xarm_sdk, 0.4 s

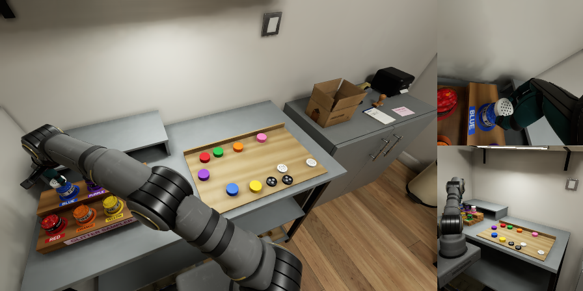R 517 442 990, 0 0 -100, 72 70 0, 21, tips 13 16 105, 13 61 106, 5 37 53. Base. Camera 15 129 1485, 65 -27 -71, -38 -93 0
arm.set_servo_cartesian([516.8, 442.5, 990.4, 180.0, 0.3, 134.3])
arm.set_gripper_position(218)
arm.move_thumb(13.5, 15.9, 104.5)
arm.move_index(13.0, 61.0, 105.5)
arm.move_middle(5.4, 37.4, 53.2)
base.move(0.0, 0.0, 0.0)

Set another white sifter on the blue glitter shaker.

arm.set_servo_cartesian([517.1, 442.3, 981.8, 180.0, 0.3, 134.2])
arm.set_gripper_position(58)
arm.move_thumb(14.7, 30.9, 101.5)
arm.move_index(14.5, 46.9, 102.4)
arm.move_middle(5.4, 37.0, 53.5)
